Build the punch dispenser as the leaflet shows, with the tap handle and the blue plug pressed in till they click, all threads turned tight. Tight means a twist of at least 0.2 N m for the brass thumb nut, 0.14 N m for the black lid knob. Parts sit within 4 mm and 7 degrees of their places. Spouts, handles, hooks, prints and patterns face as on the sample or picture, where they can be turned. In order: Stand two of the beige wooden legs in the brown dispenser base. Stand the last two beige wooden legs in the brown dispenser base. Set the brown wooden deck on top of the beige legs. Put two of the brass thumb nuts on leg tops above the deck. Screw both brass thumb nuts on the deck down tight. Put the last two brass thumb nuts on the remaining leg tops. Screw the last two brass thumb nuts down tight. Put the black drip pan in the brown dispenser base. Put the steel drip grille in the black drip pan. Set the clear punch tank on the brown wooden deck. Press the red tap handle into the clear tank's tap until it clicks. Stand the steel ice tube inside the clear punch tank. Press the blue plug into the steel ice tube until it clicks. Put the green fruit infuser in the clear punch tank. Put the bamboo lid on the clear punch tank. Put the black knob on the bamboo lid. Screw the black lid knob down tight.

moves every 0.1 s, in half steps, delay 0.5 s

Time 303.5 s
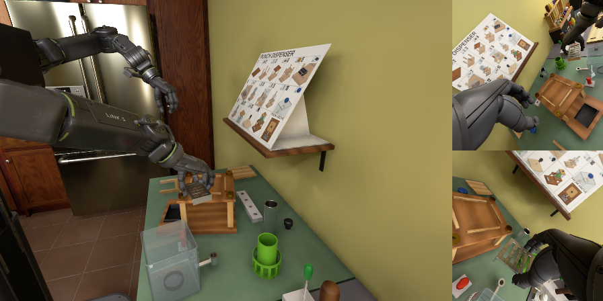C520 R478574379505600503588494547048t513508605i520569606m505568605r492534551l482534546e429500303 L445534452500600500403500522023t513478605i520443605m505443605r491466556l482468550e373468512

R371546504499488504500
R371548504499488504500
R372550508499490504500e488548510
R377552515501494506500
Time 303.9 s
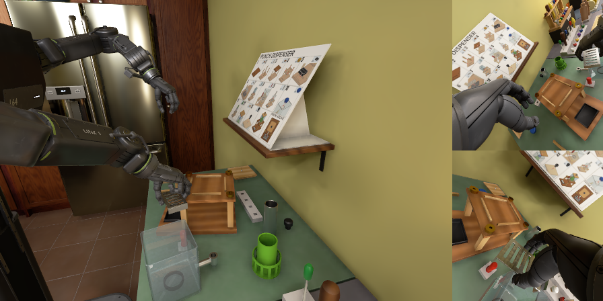C520 R460581380504600503585495552048t513508605i520569606m505568605r492534551l482534546e425505299 L445534452500600500403500522023t513478605i520443605m505443605r491466556l482468550e373468512

R401560540501504506500
R431566564501514506500
R479564588501526506500
R519556601501534506500e521574616
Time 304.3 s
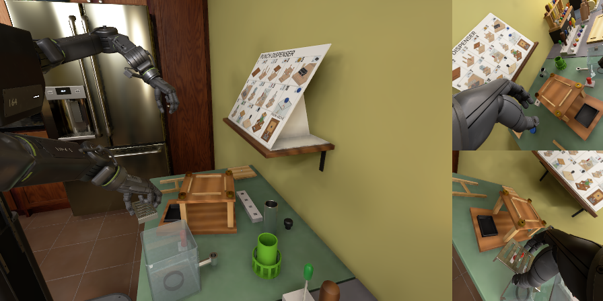C520 R438589381502600503582497558048t513508605i520569606m505568605r492534551l482534546e421512298 L445534452500600500403500522023t513478605i520443605m505443605r491466556l482468550e373468512

R551548605501540506500e520560620
R567540606501542504500e516548621
R574538604501544504500e508542620
R576536602502544502500e501536622
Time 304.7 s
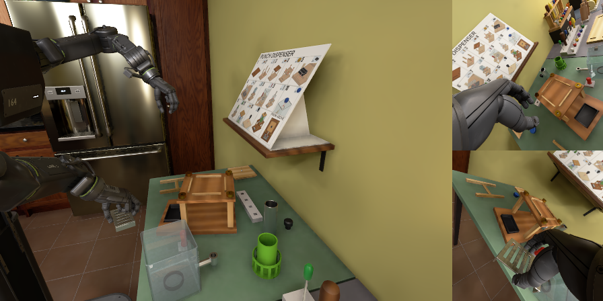C520 R421600386499600503582499557048t513508605i520569606m505568605r492534551l482534546e420524305 L445534452500600500403500522023t513478605i520443605m505443605r491466556l482468550e373468512

R577536600502542502500e494532625
R575534598502540502500e488526626
R564532583502534502500e485520611
R549528562502528502500
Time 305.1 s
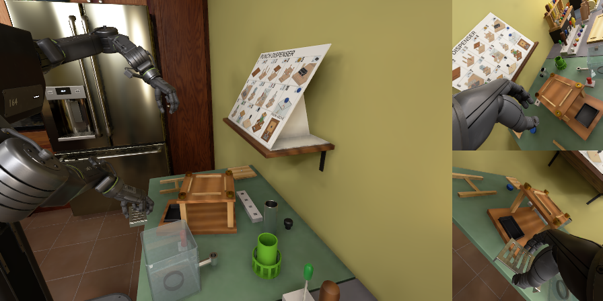C520 R427609403495600504592503539048t513508605i520569606m505568605r492534551l482534546e423535324 L445534453500600500403500522023t513478605i520443605m505443605r491466556l482468550e373468512

R530518536
hold
hold
hold
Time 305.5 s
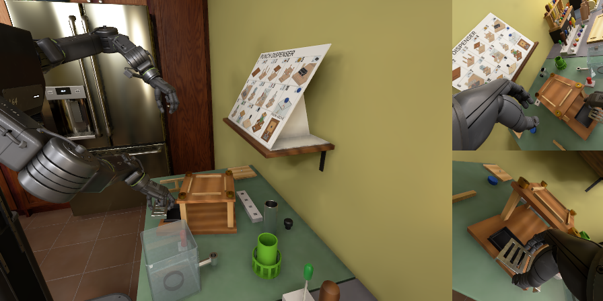C520 R440616420494600505599505515048t513508605i520569606m505568605r492534551l482534546e423541344 L445534453500600500403500522023t513478605i520443605m505443605r491466556l482468550e373468512

hold
hold
hold
R500498498
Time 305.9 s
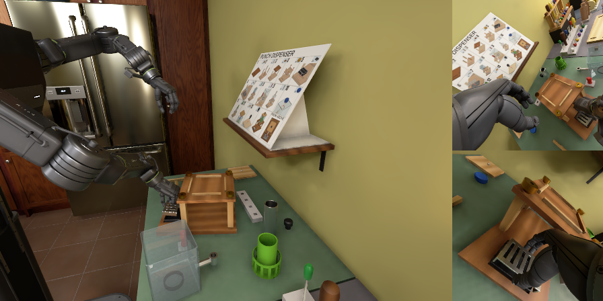C520 R446620429494600506600506503048t513508605i520569606m505568605r492534551l482534546e421543356 L445534453500600499403500522023t513478605i520443605m505443605r491466556l482468550e373468512

R503498496
hold
hold
hold
hold
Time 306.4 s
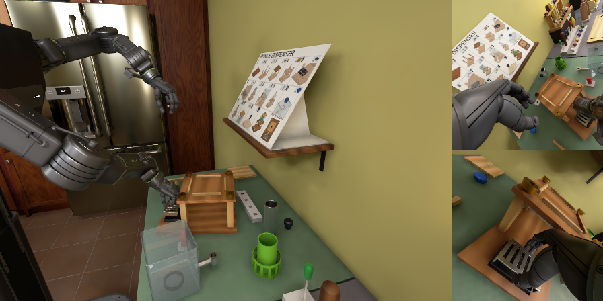C520 R447620429494600507600506503048t513508605i520569606m505568605r492534551l482534546e421543356 L445534453500600499403500522023t513478605i520443605m505443605r491466556l482468550e373468512

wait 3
R498502498500500498500
R500506498501500496500
R500510498503498496500
R500510498503498496500
R500512498
R500510498
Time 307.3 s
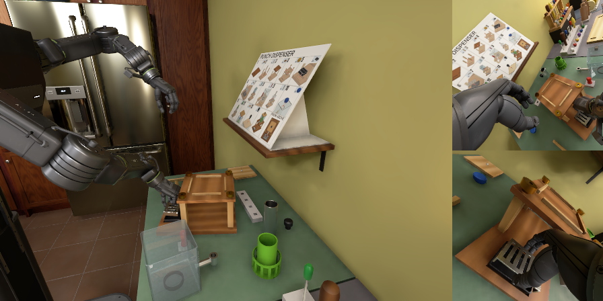C520 R447620429494600507600506503048t513508605i520569606m505568605r492534551l482534546e421543356 L445534453500600499403500522023t513478605i520443605m505443605r491466556l482468550e373468512

R500508498
R503504494
R505502493
R506500491500500498500
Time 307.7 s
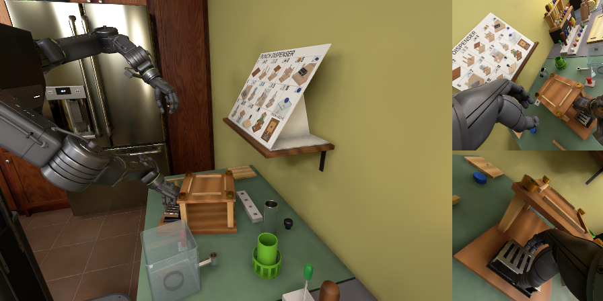C520 R448621429496600507600504504048t513508605i520569606m505568605r492534551l482534546e420543356 L445534453500600499403500522023t513478605i520443605m505443605r491466556l482468550e373468512

R503500493499500494500
R499502496496500491500
R498504498494502489500
R496506499492502486500
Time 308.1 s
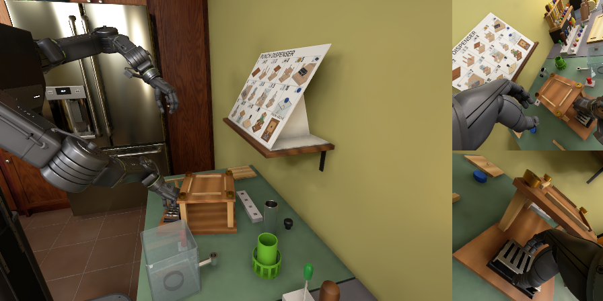C520 R448623429496600508600504504048t513508605i520569606m505568605r492534551l482534546e420544356 L445534453500600499403500522023t513478605i520443605m505443605r491466556l482468550e373468512

R496508501494500489500m500499500
R496508501496500491500t500505499
hold
Rt501505500i499499500
